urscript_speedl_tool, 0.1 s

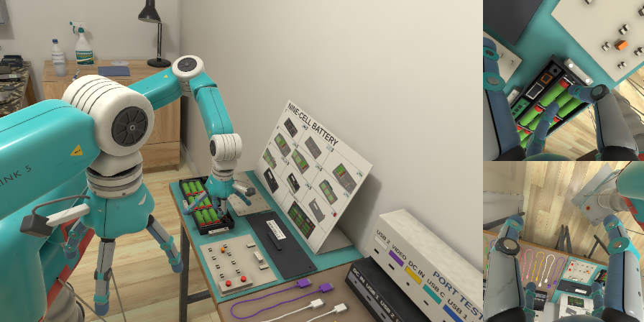R -120 370 314, 0 100 0, 6 0 100, 126, tips 0 -73 123, 72 0 123, 0 72 123, -72 0 123. L 2 641 742, -2 100 0, 35 1 -94, 23, tips 0 18 123, 96 0 109, 0 -18 123, -95 0 109. Base. Camera 699, 6 53 85, 99 -11 0

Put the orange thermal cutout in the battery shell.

speedl(in_tool([0.000, 0.000, 0.000, 0.00, 0.00, 0.00]), a=5) # right
rq_move(0) # right
set_thumb([0.000, 0.000, 0.000]) # right
set_index([0.000, 0.000, 0.000]) # right
set_middle([0.000, 0.000, 0.000]) # right
set_ring([0.000, 0.000, 0.000]) # right
speedl(in_tool([-0.031, 0.218, 0.005, 0.00, 0.00, 0.00]), a=5) # left
rq_move(208) # left
set_thumb([0.000, 0.000, 0.000]) # left
set_index([0.000, 0.000, 0.000]) # left
set_middle([0.000, 0.000, 0.000]) # left
set_ring([0.000, 0.000, 0.000]) # left
set_base([0.000, 0.000, 0.00])
